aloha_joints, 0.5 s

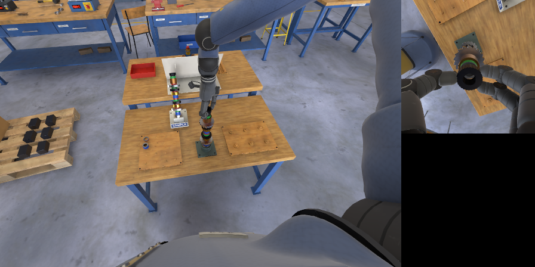R joints 114 29 -130 112 -58 10 -163, 708 -160 333, -1 -2 -100, 87 -49 0, 32, tips 0 -28 158, 15 27 160, -15 26 160. Torso joints 893. Base. Head -11 52. Camera 132 -19 931, 60 -11 -80, -18 -98 0
[1.994, 0.505, -2.267, 1.953, -1.016, 0.176, -2.836, 0.21, 0.000, -0.028, 0.158, 0.015, 0.027, 0.160, -0.015, 0.026, 0.160, 0.893, 0.000, 0.000, 0.000, -0.185, 0.913]

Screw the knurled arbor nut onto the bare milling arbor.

[1.984, 0.500, -2.269, 1.949, -1.013, 0.166, -2.836, 0.11, 0.000, -0.020, 0.155, 0.015, 0.020, 0.157, -0.015, 0.019, 0.157, 0.893, 0.000, 0.000, 0.001, -0.185, 0.914]
